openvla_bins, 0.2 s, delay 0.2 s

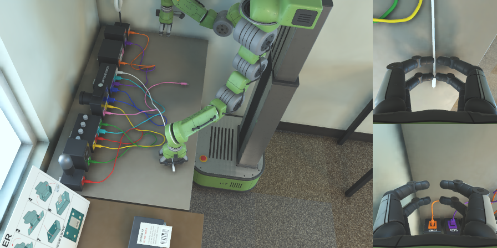R -107 -478 1844, -8 56 82, -12 82 -57, 17, tips 18 -17 131, 18 17 130, -18 17 131, -18 -16 131. L -58 154 1500, -9 48 87, 99 -7 14, 4, tips 18 11 131, 18 -9 130, -18 -9 130, -18 9 130. Base. Camera 1337, 8 -56 -82

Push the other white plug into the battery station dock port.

128 128 128 128 128 128 36 128 128 128 128 128 128 128 128 128 128 128 128 124 129 129 128 128 128 8 128 128 128 128 128 128 128 128 128 128 128 128 128 128 128
